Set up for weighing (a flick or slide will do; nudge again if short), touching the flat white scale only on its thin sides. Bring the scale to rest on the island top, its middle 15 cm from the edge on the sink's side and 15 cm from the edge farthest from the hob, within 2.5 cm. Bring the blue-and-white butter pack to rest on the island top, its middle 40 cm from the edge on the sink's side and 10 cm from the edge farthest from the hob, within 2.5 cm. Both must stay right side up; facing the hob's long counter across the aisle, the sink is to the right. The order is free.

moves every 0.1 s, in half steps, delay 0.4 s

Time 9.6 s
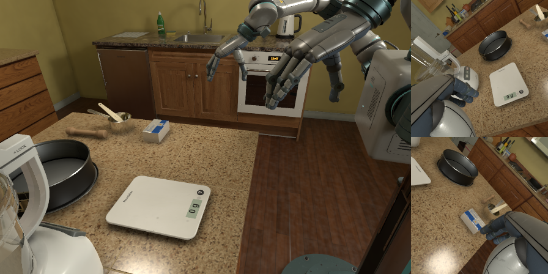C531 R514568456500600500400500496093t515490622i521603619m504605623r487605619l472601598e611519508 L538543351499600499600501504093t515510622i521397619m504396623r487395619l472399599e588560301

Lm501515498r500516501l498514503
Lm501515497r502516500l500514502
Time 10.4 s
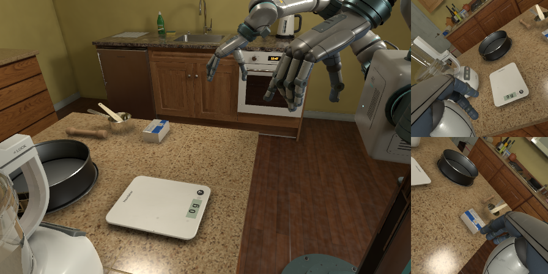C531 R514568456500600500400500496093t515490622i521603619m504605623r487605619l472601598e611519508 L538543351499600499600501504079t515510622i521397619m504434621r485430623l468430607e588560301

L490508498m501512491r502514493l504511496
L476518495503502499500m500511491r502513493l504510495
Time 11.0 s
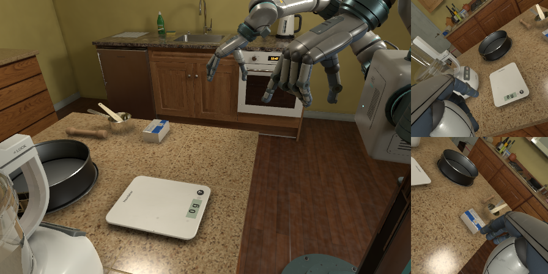C531 R514568456500600500400500496093t515490622i521603619m504605623r487605619l472601598e611519508 L536544351500600499600500504067t515510622i521397619m505458607r489457614l476450602e589560300

L412568483506508500500r500503496l503506494e501508498
L413568481508508501500r501503496l502504495e498506499
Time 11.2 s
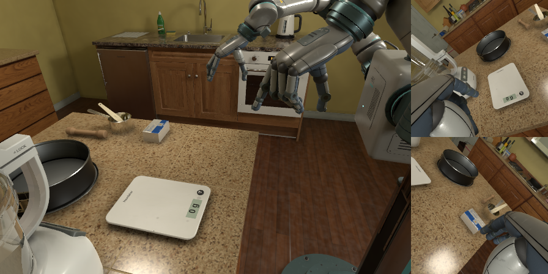C531 R514568456500600500400500496093t515490622i521603619m504605623r487605619l472601598e611519508 L531549350500600501600500501064t515510622i521397619m505464602r490463610l478456599e591561299

L413568481509508499500m500500499r501502496l501503496
L415568482507508498500r501502496l501502496
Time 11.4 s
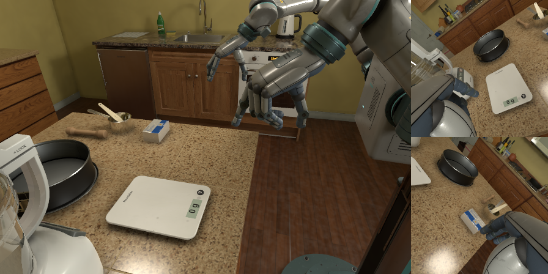C531 R515568456500600500400500496093t515490622i521603619m504605623r487605619l472601598e611519508 L522556348502600504600498498062t515510622i521397619m505468595r490464608l480462595e594562299

L413568481506508500500r500502496l501501496
L413568481508508501500r500502496l501501497
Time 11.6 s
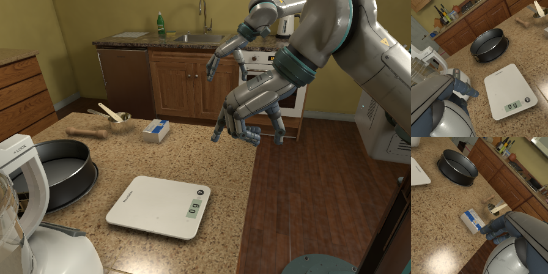C531 R514568456500600500400500496093t515490622i521603619m504605623r487605619l472601598e611519508 L512563346502600506600498495062t515510622i521397619m506469593r490466605l482466591e594563299

L414568484508508501500r500502496l501501496
L414568484507508498500r500501496
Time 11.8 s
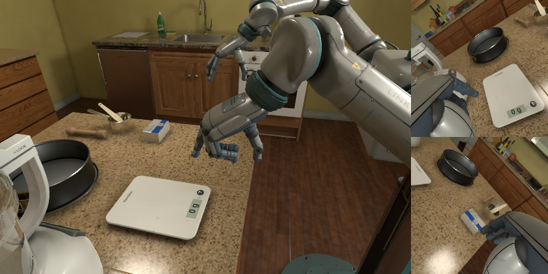C531 R515568456500600500400500496093t515490622i521603619m504605623r487605619l472601598e611519508 L503570344504600509600497491062t515510622i521397619m506469593r491468603l483468589e592564299

L412568483507508498500r500501496
L412568483509506499500r500501496
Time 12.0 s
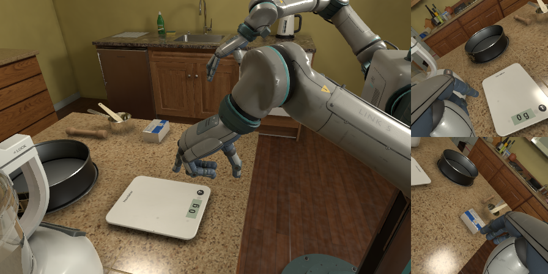C531 R514568456500600500400500496093t515490622i521603619m504605623r487605619l472601598e611519508 L493578342505599511599497488062t515510622i521397619m506469592r491469600l483469586e589564300

L422570485506506500500r500501495
L439572487504506500500r500501495
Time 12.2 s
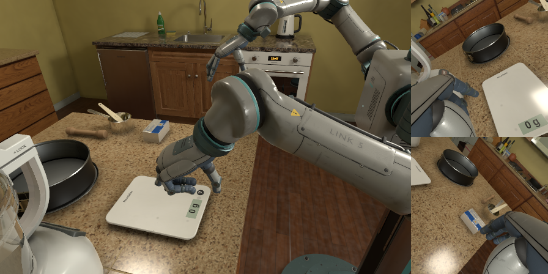C531 R514568456500600500400500496093t515490622i521603619m504605623r487605619l472601598e611519508 L484585340505599514599497485062t515510622i521397619m506469592r491470598l484469584e585564302

L462564494r500501495
L484548498r500502495
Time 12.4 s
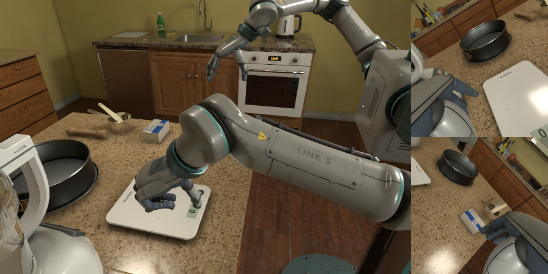C531 R514568456500600500400500496093t515490622i521603619m504605623r487605619l472601598e611519508 L475592338507598516598496481062t515510622i521397619m506469592r491471596l484469583e578564305

L496526500
L500508500
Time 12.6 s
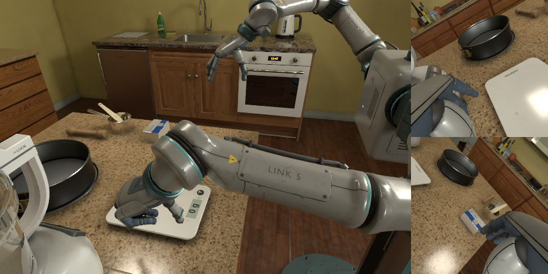C531 R514568456500600500400500496093t515490622i521603619m504605623r487605619l472601598e611519508 L467600337508598518598496479062t515510622i521397619m506469592r491471593l484470582e572565309

Ll500499502
L500500500502500501500
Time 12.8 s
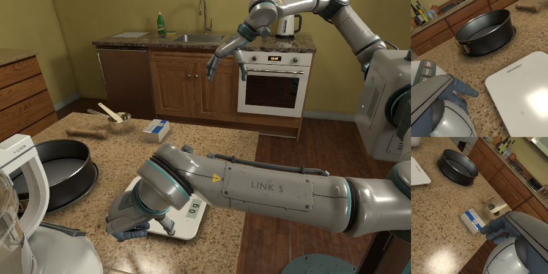C531 R514568456500600500400500496093t515490622i521603619m504605623r487605619l472601598e611519508 L464606336509598519597496478062t515510622i521397619m506469592r491471592l484470582e568566312

hold
hold
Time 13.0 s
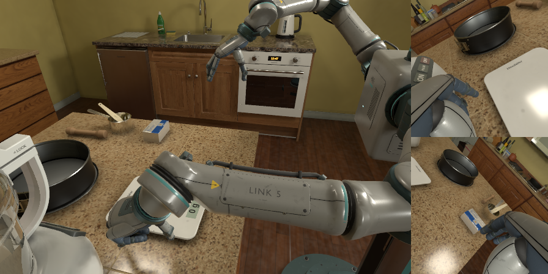C531 R514568456500600500400500496093t515490622i521603619m504605623r487605619l472601598e611519508 L463608336508598519597496478062t515510622i521397619m506469592r491471591l484470581e568567312

L499512502
L501528503
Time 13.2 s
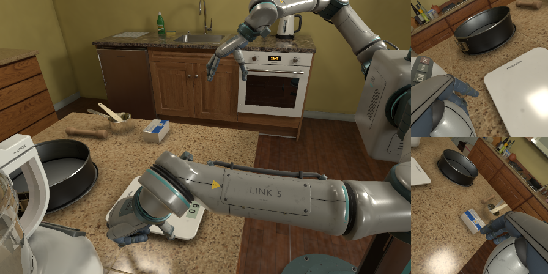C531 R514568456500600500400500496093t515490622i521603619m504605623r487605619l472601598e611519508 L463608336508598519597496478062t515510622i521397619m506469592r491471591l484471581e568567312

L502536507
L502534511
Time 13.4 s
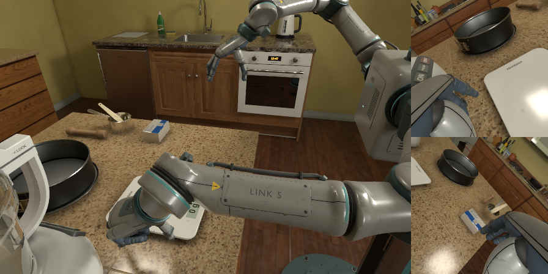C531 R514568456500600500400500496093t515490622i521603619m504605623r487605619l472601598e611519508 L463608336508598520598497478062t515510622i521397619m506469592r491471591l484471581e568567312

L505524519
L510510525
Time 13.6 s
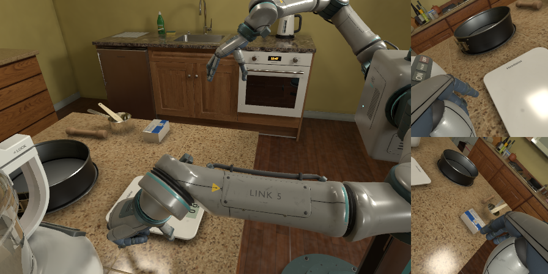C531 R514568456500600500400500496093t515490622i521603619m504605623r487605619l472601598e611519508 L463610336508598520598497478062t515510622i521397619m506469592r491471591l484471581e568567312

L513502539500502500500
L518500558500506500500
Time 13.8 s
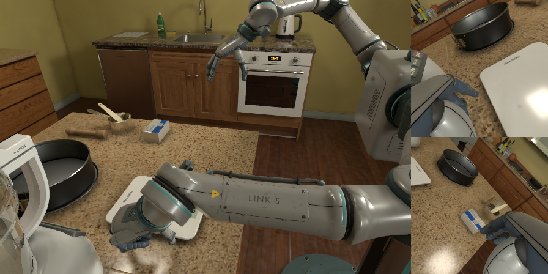C531 R514568456500600500400500496093t515490622i521603619m504605623r487605619l472601598e611519508 L463614337508598520597497478062t515510622i521397619m506469592r491471591l484471581e569568312

L525500580500510500500e504504500
L531498591500510500500e503506499
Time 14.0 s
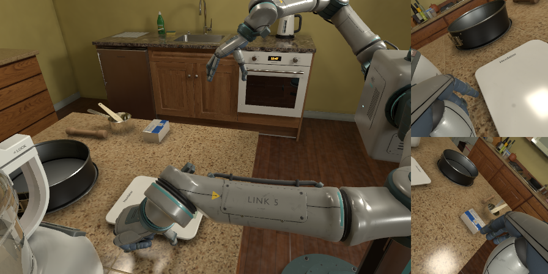C531 R514568456500600500400500496093t515490622i521603619m504605623r487605619l472601598e611519508 L464616340508598520598497478062t515510622i521397619m506469592r491471591l484471581e569568311

L537498594500510500500
L540500591500508500500
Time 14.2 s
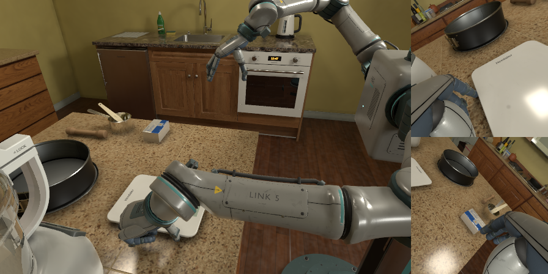C531 R514568456500600500400500496093t515490622i521603619m504605623r487605619l472601598e611519508 L466616344508598519597497477062t513510622i520396619m506469592r491471591l484471581e570568311

L542500587502506501500
L543498588
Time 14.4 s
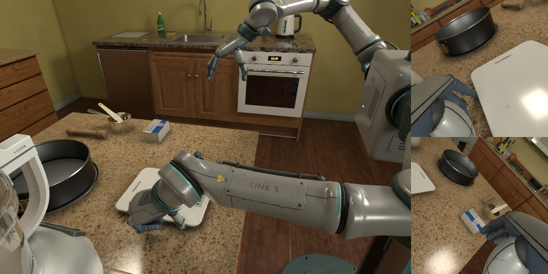C531 R514568456500600500400500496093t515490622i521603619m504605623r487605619l472601598e611519508 L468616352508598519597497474062t513510622i519396619m506469592r491471591l484471581e570568311

L547498589501502498500
L548498587501500498500
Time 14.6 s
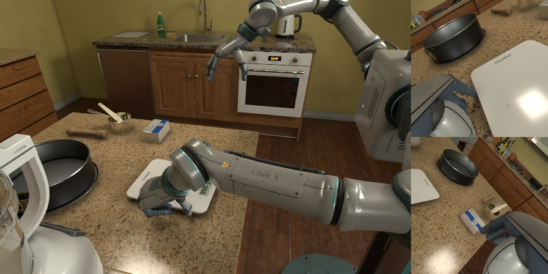C531 R514568456500600500400500496093t515490622i521603619m504605623r487605619l472601598e611519508 L472616362509598518596497471062t513510622i520396619m506469592r491471591l484471581e570569310

L549500585500496500500e492508510
L549500585500494500500e485506511
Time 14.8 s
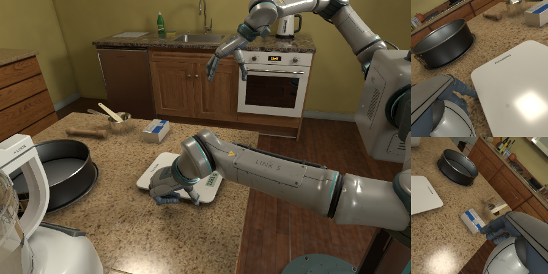C531 R514568456500600500400500496093t515490622i521603619m504605623r487605619l472601598e611519508 L476616371509598519595497470062t513510622i519396619m506469592r491471591l484471581e570568310

L549500583501494498500e481502516
L547500583501494498500
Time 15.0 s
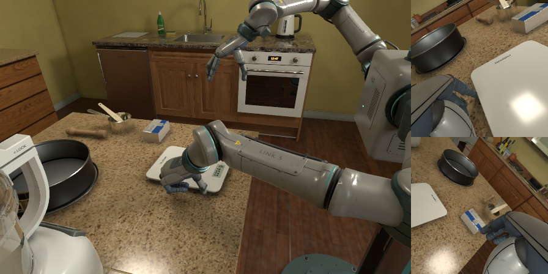C531 R514568456500600500400500496093t515490622i521603619m504605623r487605619l472601598e611519508 L481616380509598519595497470062t514510622i519396619m506469592r491471591l484471581e570568311

L540500569500494500500
L528500549500496500500
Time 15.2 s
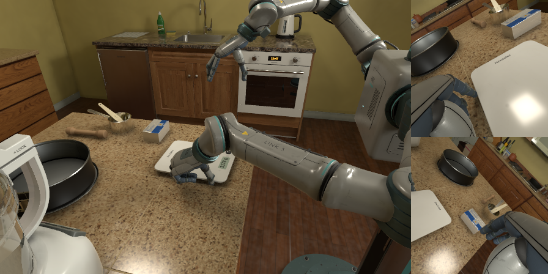C531 R514568456500600500400500496093t515490622i521603619m504605623r487605619l472601598e611519508 L486616388508598519596497472062t514510622i519396619m506469592r491471591l484471581e569568311

L514496520500498500500
L500490494
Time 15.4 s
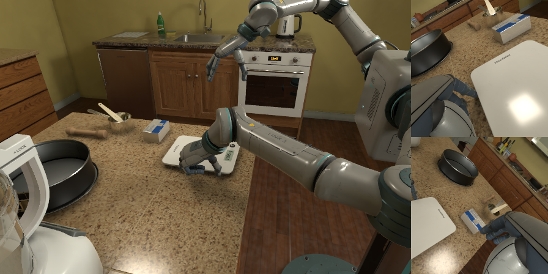C531 R514568456500600500400500496093t515490622i521603619m504605623r487605619l472601598e611519507 L491616397508598519597497475062t514510622i519395618m506469592r491471591l484471581e567569313

L494474483
L496458483
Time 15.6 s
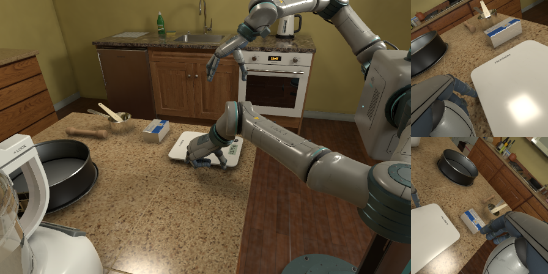C531 R514568456500600500400500496093t515490622i521603619m504605623r487605619l472601598e611519507 L495616404508598519597497477062t514510622i519395619m506469592r491471591l484471581e565568315

L498456489
L498466493
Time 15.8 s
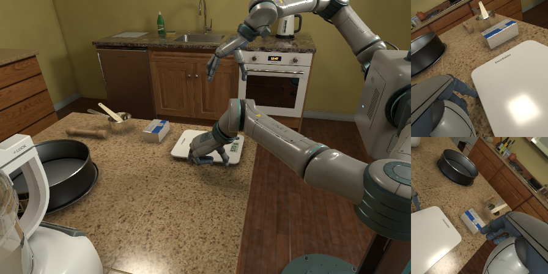C531 R514568456500600500400500496093t515490622i521603619m504605623r487605619l472601598e611519507 L496616405508598520597497478062t515510622i520396619m506469592r491471591l484471581e564568316

L497480497
L498494499
